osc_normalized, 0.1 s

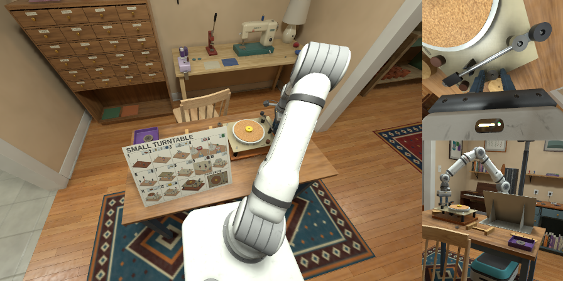R 535 -330 904, 1 -1 -100, 93 -36 1, 35. Base. Head -11 51. Camera -2 136 1546, 61 -11 -78, -18 -98 0

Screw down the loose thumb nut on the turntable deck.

[0.000, 0.000, 0.000, 0.001, -0.001, 0.340, 0.36, 0.000, 0.000, 0.000, 0.000, 0.000]
